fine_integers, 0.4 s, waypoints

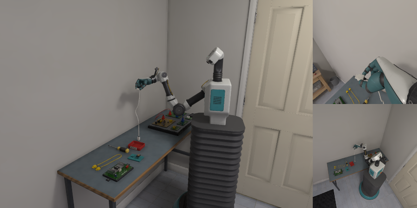R 580 -1 454, 12 85 -51, 98 -2 21, 6, tips 17 32 124, 16 62 126, 6 45 62, -10 43 55, -22 42 51. Base. Camera 68 1635 888, 21 -93 -31, -97 -22 1
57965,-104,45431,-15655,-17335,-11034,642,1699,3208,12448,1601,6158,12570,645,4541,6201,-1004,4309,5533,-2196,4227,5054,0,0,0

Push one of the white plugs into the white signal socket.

55067,-7318,51420,-18347,-15811,-13120,0,1795,5301,11649,1874,4138,11764,643,4573,6216,-1014,4327,5488,-2142,4179,5112,7,0,1
